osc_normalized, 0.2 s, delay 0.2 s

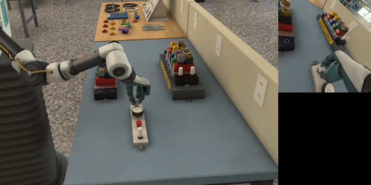R 574 -427 55, 0 0 -100, 82 57 0, 12, tips 15 31 124, 24 59 126, 6 57 126, -10 40 66, -21 39 60. Base. Camera 361 -1408 638, 20 86 -48, 97 -24 -3

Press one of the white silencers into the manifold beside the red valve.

[0.000, 0.000, 0.000, 0.000, 0.000, 0.000, 1.00, 0.000, 0.027, -0.012, 0.000, -0.016, -0.006, 0.000, -0.014, -0.007, 0.000, -0.006, -0.006, 0.006, 0.000, -0.009, 0.000, 0.000, 0.000]
